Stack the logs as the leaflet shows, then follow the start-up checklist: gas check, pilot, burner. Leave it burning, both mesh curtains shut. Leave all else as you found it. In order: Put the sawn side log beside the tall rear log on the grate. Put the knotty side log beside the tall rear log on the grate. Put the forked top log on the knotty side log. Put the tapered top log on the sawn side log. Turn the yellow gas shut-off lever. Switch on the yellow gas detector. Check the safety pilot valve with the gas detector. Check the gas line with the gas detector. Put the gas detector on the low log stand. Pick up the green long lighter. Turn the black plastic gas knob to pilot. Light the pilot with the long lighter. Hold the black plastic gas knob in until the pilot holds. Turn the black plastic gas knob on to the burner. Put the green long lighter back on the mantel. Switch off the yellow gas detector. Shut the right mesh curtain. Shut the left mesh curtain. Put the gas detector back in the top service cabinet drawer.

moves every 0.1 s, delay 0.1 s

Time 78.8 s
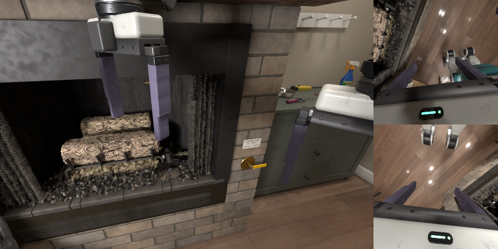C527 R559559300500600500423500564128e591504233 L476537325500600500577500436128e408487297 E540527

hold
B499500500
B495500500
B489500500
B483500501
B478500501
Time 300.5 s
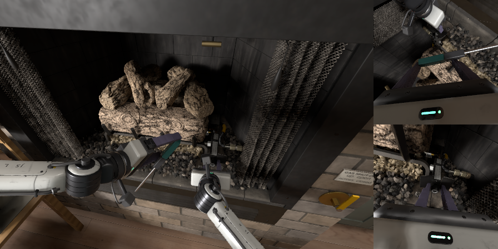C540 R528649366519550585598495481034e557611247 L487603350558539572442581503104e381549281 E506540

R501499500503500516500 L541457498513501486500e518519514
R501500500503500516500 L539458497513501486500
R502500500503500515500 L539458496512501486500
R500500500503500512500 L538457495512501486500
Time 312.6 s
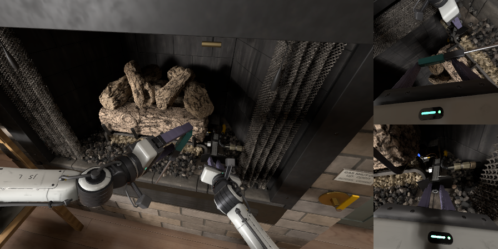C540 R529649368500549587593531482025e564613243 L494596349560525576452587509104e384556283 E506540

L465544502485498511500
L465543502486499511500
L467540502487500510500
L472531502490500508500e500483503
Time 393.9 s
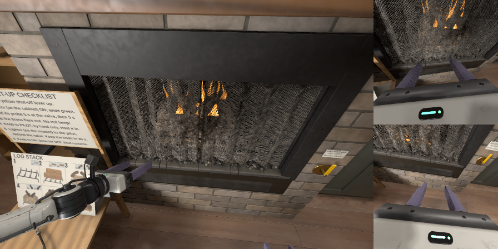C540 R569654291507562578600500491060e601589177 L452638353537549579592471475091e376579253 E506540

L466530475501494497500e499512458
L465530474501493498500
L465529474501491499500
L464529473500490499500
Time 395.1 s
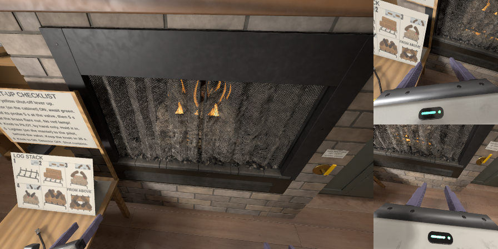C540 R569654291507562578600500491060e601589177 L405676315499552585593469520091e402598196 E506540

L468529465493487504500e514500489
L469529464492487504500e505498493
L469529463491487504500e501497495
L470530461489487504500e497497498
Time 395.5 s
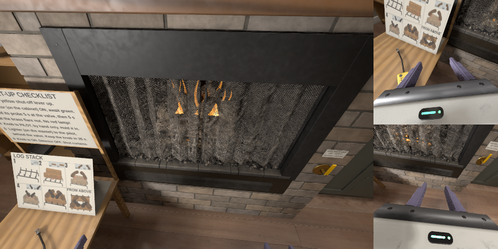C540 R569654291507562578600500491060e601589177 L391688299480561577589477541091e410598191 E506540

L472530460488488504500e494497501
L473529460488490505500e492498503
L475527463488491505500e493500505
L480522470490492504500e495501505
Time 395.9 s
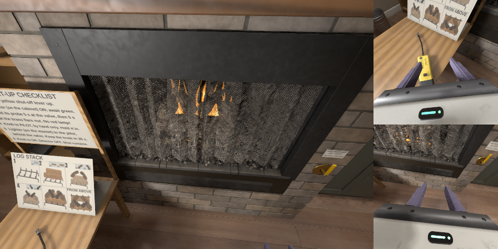C540 R569654291507562578600500491060e601589177 L378703279462572559580494559091e408597191 E506540

L486515478493494503500e497501504
L493508488496497501500
hold
hold
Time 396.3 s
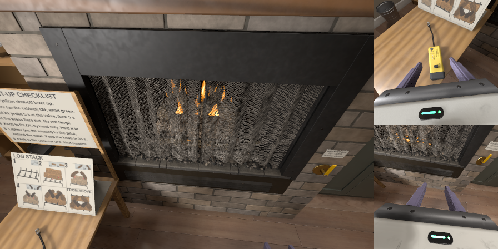C540 R569654291507562578600500491060e601589177 L374707273457574552577500564091e407598192 E506540

hold
hold
L499509501
L498519501
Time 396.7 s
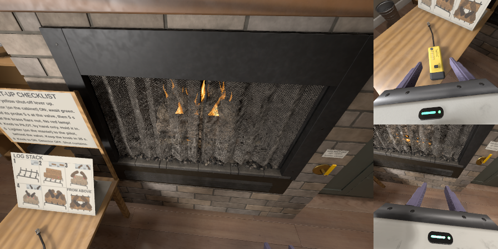C540 R569654291507562578600500491060e601589177 L374707273457574552577500564091e407598192 E506540

L497523501500501500500
L498523501
L497521501e515515517
L497519502e509512519
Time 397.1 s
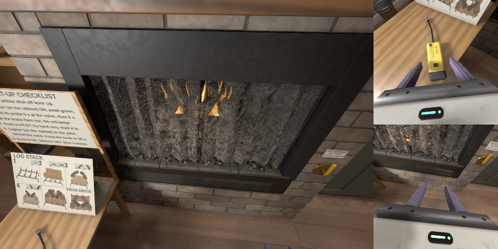C540 R569654291507562578600500491060e601589177 L372717274458574552578500563091e414604198 E506540

L496516503e502509518
L496512504e498506515
Le498503509
L498501501
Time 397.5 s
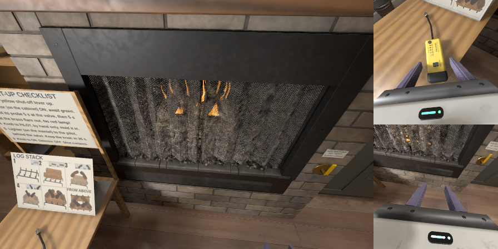C540 R569654291507562578600500491060e601589177 L371723276458574552578500563091e416608205 E506540

hold
hold
L500500500500500500460
L500500500500500500460
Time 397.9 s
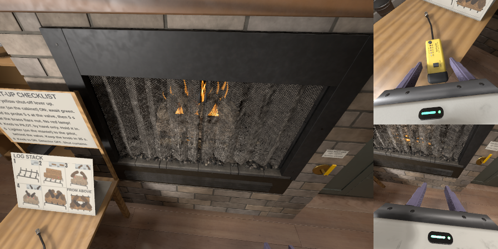C540 R569654291507562578600500491060e601589177 L371723276458574552578500563091e416608206 E506540

L500500500500501500460
hold
L500500500500500500460
L501500500500500500460
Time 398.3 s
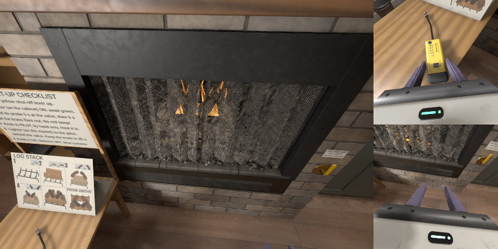C540 R569654291507562578600500491060e601589177 L371723276458574552578500562060e415608206 E506540

L500500500500500500490
L500500500500500500490
L500500500500500500490
hold
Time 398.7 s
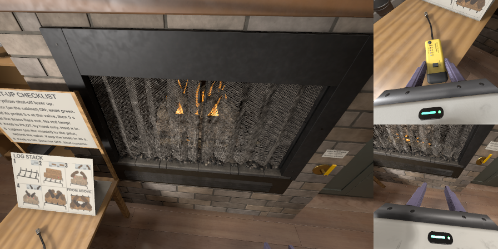C540 R569654291507562578600500491060e601589177 L371723276458574552578500563060e415608206 E506540

L500499500
L500490500
L499477500500500501500
L499466501
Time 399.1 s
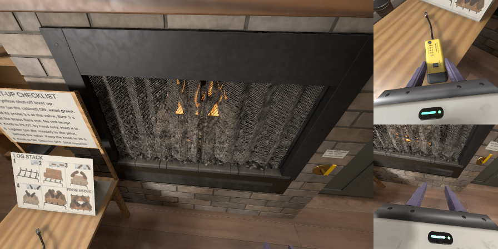C540 R569654291507562578600500491060e601589177 L371720276459575552578500563060e417608204 E506540

L501461501e468474474
L514465499498503501500
L532473497494507502500
L545479497491509503500
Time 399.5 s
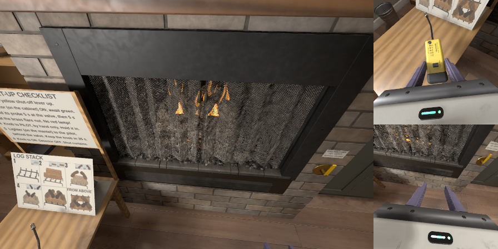C540 R569654291507562578600500491060e601589177 L375705275458576551580503560060e407598193 E506540

L550484498490509501500
L552486499489509498500e486494504
L553486500489509495500e484495509
L553486501490508493500e486498512
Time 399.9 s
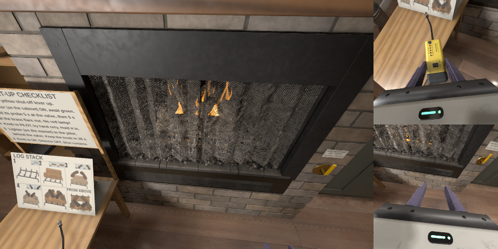C540 R569654291507562578600500491060e601589177 L397698274465584542587512547060e401593191 E506540

L553486503490508491500e489501514
L553486505490508489500e491503516
L554486506491507487500e493505518
L554486507493506485500e495507519
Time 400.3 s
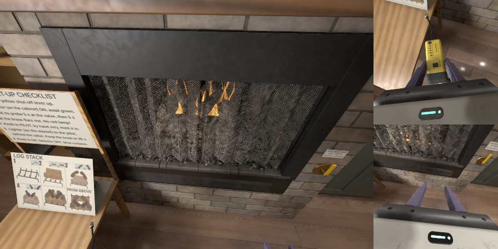C540 R569654291507562578600500491060e601589177 L421692274483593531594505535060e396593197 E506540

L554488509494506485500e497508520
L554490510495507484500e500510520
L553492512497507483500e503510519
L552495513498506483500e505511518
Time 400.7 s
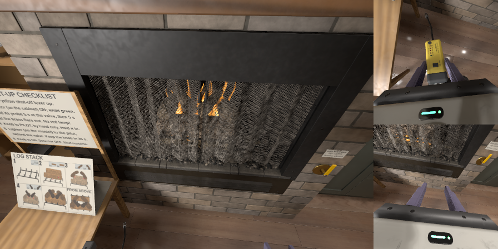C540 R569654291507562578600500491060e601589177 L445687277508597522596486525060e395597206 E506540

L551499514500506484500e507511518
L543501514502506486500
L532501511502505489500
L520501507501502493500
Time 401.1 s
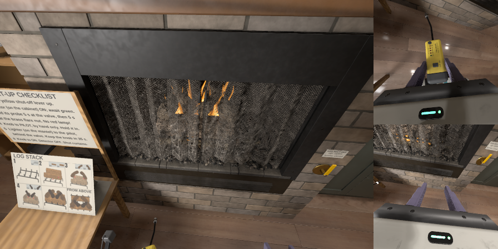C540 R569654291507562578600500491060e601589177 L466688283533592520592463515060e398602215 E506540

L508500504
L502499501
hold
hold
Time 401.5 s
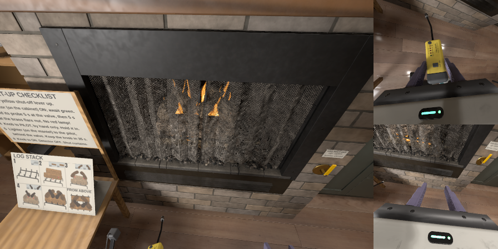C540 R569654291507562578600500491060e601589177 L468688284535591521591461515060e399603216 E506540

hold
B501500497
B502500492
B504500486
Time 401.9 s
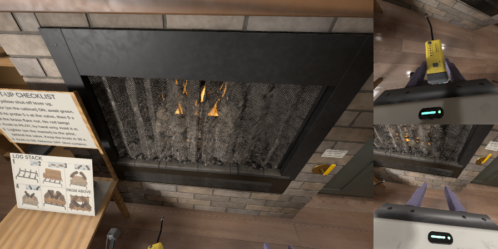C540 R569654291507562578600500491060e601589177 L468688284535591521591461515060e399603215 E506540

B507500480
L500500500500501500500 B509500474
B510500469
L500499500 B512499464
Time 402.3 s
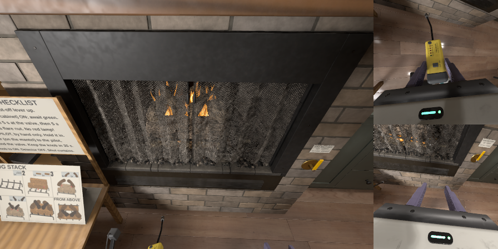C540 R569654291507562578600500491060e601589177 L468688284535591520591461515060e399603214 E506540

B514499459
R501500500 B516499454
B517500449
B518499445
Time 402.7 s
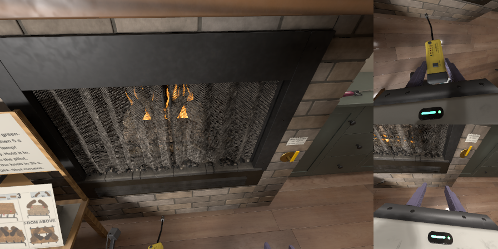C540 R569654291507562578600500491060e602589178 L468688284535591520591461515060e398603213 E506540

L501499500 B520499440
B521499436
R500501500 B522499433
B524498430
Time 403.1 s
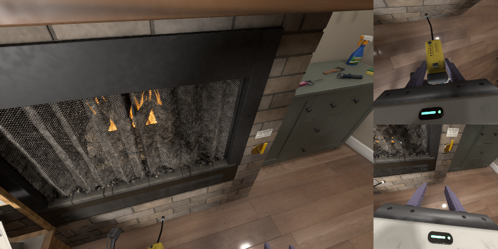C540 R569654291507562578600500491060e602589178 L469688284535591520591461515060e399603212 E506540

B525498426
B526498423
B526498421
B526498420
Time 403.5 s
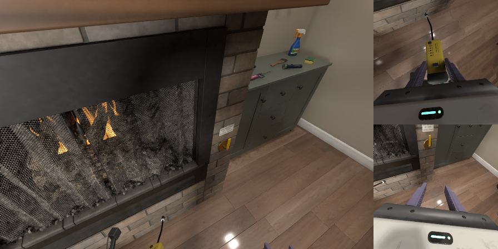C540 R569654291507562578600500491060e602589178 L469688284535591520591461515060e399603211 E506540

B527498418
B528498417
B528498416
B528498416
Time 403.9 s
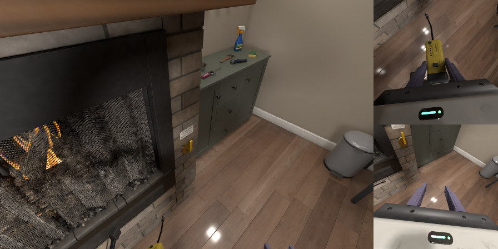C540 R569654291507562578600500491060e602589178 L469688284535591520591461515060e399603211 E506540

R501500499 B528498416
B528498416
B528498417
B527498418
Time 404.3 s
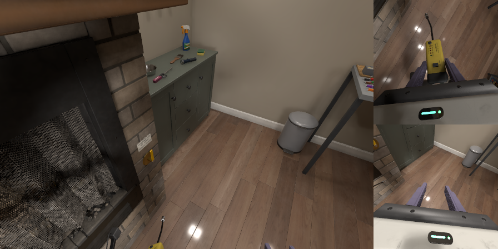C540 R569654290507562578600500491060e601588177 L469688284535591520591461515060e399603216 E506540

B527498419
B526498421
B525498424
B524498427
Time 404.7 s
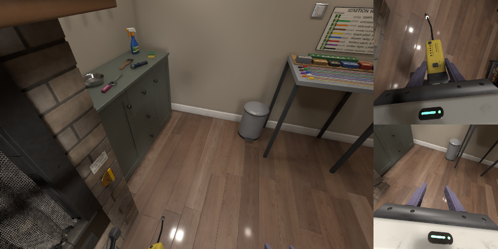C540 R569654290507562578600500491060e602588178 L469688284535591520591461515060e399603211 E506540

B524498430
B523499434
B521499437
R499499500 B519499441
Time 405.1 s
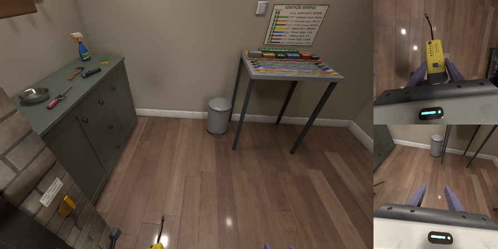C540 R569654290507562578600500491060e602588178 L469688284535591520591462515060e399603212 E506540

B518499445
B517499450
B515499454
B513500459
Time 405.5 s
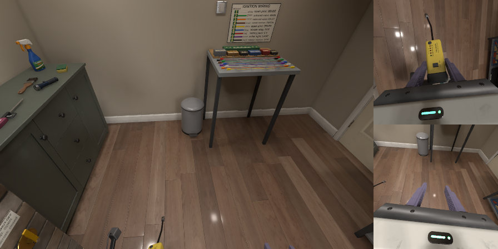C540 R569654290507562578600500491060e601588177 L469688284535591520591461515060e399603213 E506540

R500500500 B512500465
B510500471
B508500476
R500500500 B506500481
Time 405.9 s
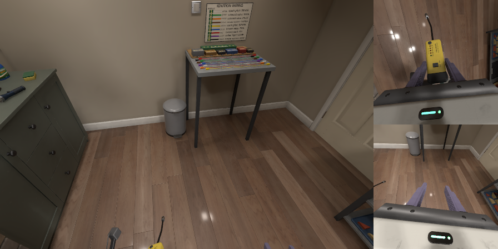C540 R569654290507562578600500491060e601589177 L469688284535591520591461515060e399603214 E506540

L499499500 B505500486
B503500492
hold
R500500500 B503500503
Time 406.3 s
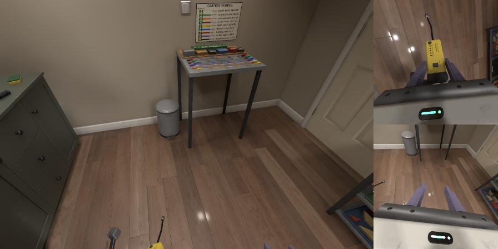C540 R569654291507562578600500491060e601589177 L468688284535591520591461515060e398603216 E506540

B508500506
L500500500 B514500508
B518500511
B523500514
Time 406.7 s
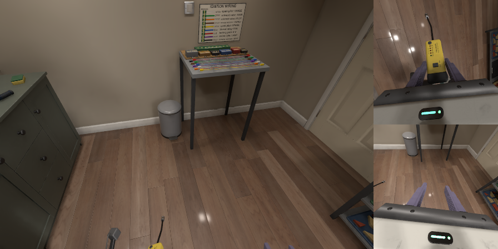C540 R569654291507562578600500491060e600589175 L468688284535591520591461515060e398603215 E506540

B528500517
B532501520
R499500501 B536501523
B540501525
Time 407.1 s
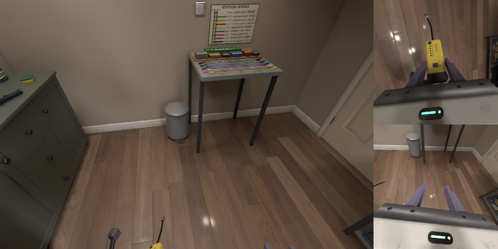C540 R568654291507562578600500491060e600589174 L468688284535591520591461515060e398603215 E506540

B544501527
B548501530
B552501532
B555502534
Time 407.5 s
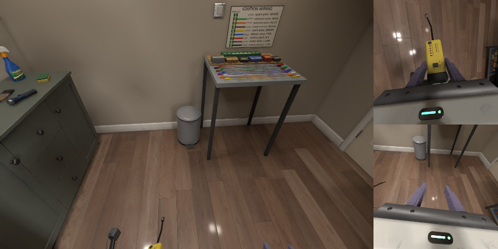C540 R568654291507562578600500491060e600589173 L468688284535591520591461515060e398603214 E506540

B558502536
L499500500 B561502538
B563502540
B566503541
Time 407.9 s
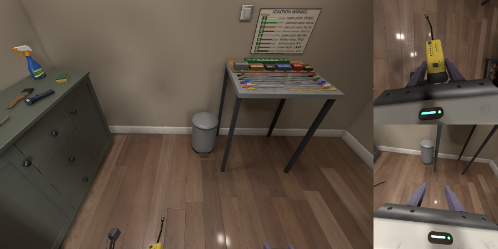C540 R568654291507562578600500491060e600589172 L468688284535591520591461515060e398603214 E506540

B568503542
B570503543
L500499500 B571503544
B572503545
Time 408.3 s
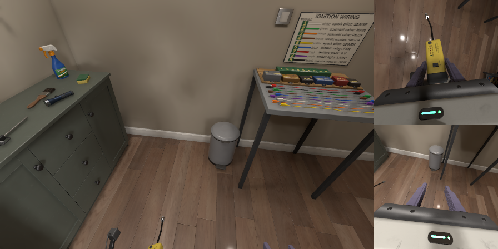C540 R568654291507562578600500491060e599589171 L468688284535591520591461515060e398603214 E506540

B573503546
B574503546
B574503546
B573503546
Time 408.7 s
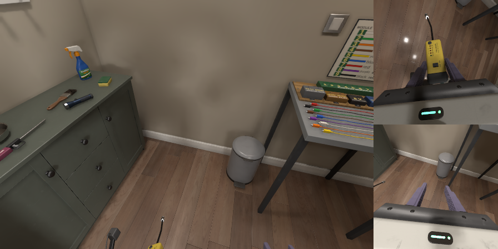C540 R568654291507562578600500491060e599589171 L468688284535591520591461515060e398603213 E506540

R500500500 B573503546
B572503545
B571503544
B570503544
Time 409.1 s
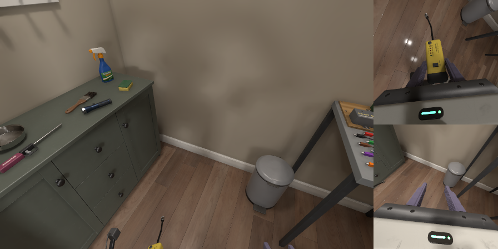C540 R568654291507562578600500491060e599589171 L468688284535591520591461515060e398603213 E506540

B569503543
B567503541
B564502540
B561502539
